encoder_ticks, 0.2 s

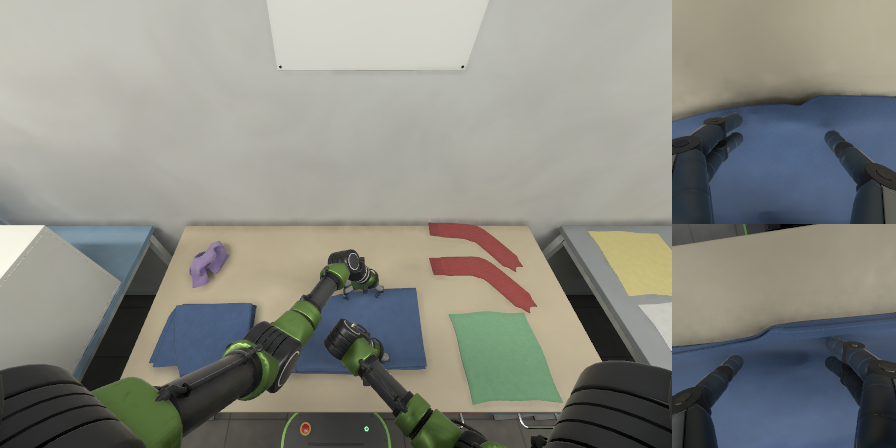R joints -42 -10 93 -30 -110 -50, 305 -89 824, 0 0 -100, 3 100 0, 90, tips 0 -54 146, 12 53 146, -12 53 146. L joints -29 23 52 40 -61 102, 522 -94 827, 0 0 -100, -2 -100 0, 90, tips 0 54 146, 12 -53 147, -12 -53 147. Torso joints 761. Base. Head 0 52. Camera 109 -1 1761, 62 0 -78, 0 -100 0
1571,1929,3110,1709,794,1478,90,0,-54,146,12,53,146,-12,53,146,1718,2312,2644,2506,1354,3210,90,0,54,146,12,-53,147,-12,-53,147,761,0,0,2048,2048,2635

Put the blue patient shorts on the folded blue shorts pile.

1575,1934,3080,1714,826,1491,90,0,-54,146,12,53,146,-12,53,146,1716,2321,2595,2522,1377,3180,90,0,54,146,12,-53,147,-12,-53,147,761,0,0,2048,2050,2635
